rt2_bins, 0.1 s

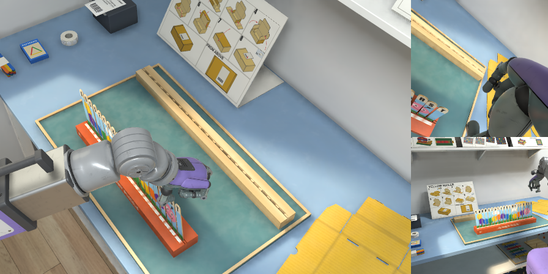R 675 -70 231, -5 -6 -100, 99 15 -6, 25, tips 16 17 107, 17 77 106, 6 35 85, -8 30 75, -18 31 68. Base. Camera 464 -601 1101, 27 58 -77, 92 -38 4

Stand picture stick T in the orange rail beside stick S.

0 129 124 133 128 128 128 154 128 128 129 128 129 129 128 128 128 128 128 129 128 128 128 128 128 128
